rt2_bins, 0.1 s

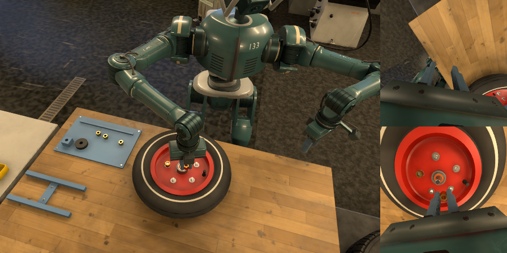R 507 -143 135, -1 0 -100, -23 97 0, 16. L 418 269 195, 0 -1 -100, 63 -78 1, 39. Base. Camera 981 -126 894, -65 -2 -76, -8 100 5

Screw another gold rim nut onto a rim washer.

0 131 133 120 128 127 153 255 128 128 128 128 128 128 164 128 128 128
